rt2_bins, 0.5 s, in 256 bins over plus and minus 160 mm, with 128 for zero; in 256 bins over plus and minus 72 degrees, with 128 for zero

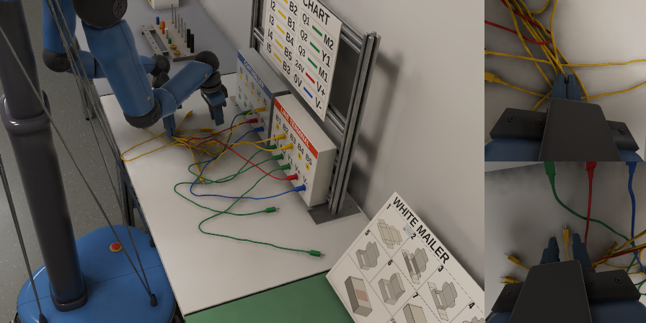R 459 50 73, 19 1 -98, 7 -100 0, 26. L 309 86 24, -2 -59 -81, -100 3 0, 5. Base. Camera -97 -1372 1182, 32 69 -65, 92 -38 5

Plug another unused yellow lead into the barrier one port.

0 123 128 94 128 127 126 196 128 128 128 128 128 128 254 128 128 128
